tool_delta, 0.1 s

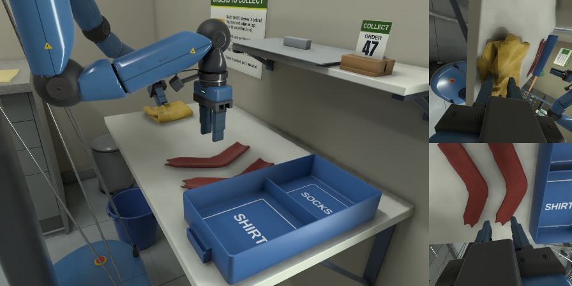R -3 300 674, 0 100 0, 57 0 -82, 41. L -216 406 1207, 41 58 -71, 29 -82 -50, 31. Base. Camera 1257, 1 44 90, 100 -1 0

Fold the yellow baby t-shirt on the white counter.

R500499500 L500502502 B500500500
